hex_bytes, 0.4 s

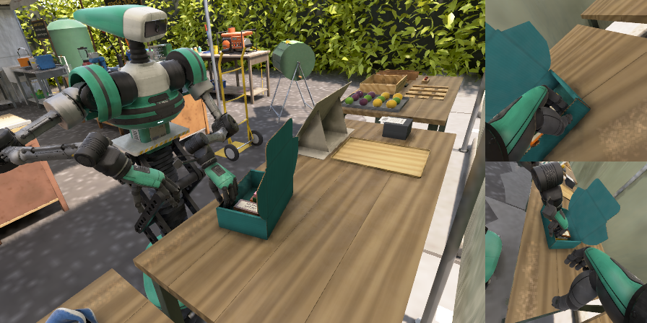R -274 432 623, -1 100 -1, 93 1 37, 72, tips 15 4 125, 21 90 125, 4 91 125, -13 91 122, -27 91 108. L -116 553 767, 0 100 -1, -76 0 65, 0, tips 17 -45 122, 19 -57 125, 4 -54 124, -12 -51 120, -27 -54 109. Base. Camera 618, -4 46 89, 100 9 0

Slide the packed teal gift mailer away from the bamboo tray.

8008008008008008003F88008008008008008008008008008008008008008008007F88207FE7F67FB7F3FFF800800800800800800800800800800800800800800800800800800
